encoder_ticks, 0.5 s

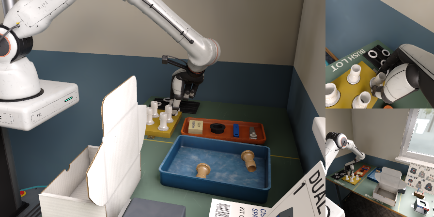R joints -15 47 82 13 88 -139, 539 263 43, -22 -6 -97, -39 92 4, 13, tips 22 42 177, 22 90 178, 9 61 105, -14 57 94, -31 55 85. Torso joints 449. Base. Camera 866 -813 478, -30 88 -36, 95 33 0
1877,2585,2986,2193,3049,472,13,22,42,177,22,90,178,9,61,105,-14,57,94,-31,55,85,449,0,0,2048

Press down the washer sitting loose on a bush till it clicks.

1877,2604,2980,2199,3035,468,0,22,46,176,22,85,177,9,62,98,-14,58,88,-30,56,79,448,0,0,2048
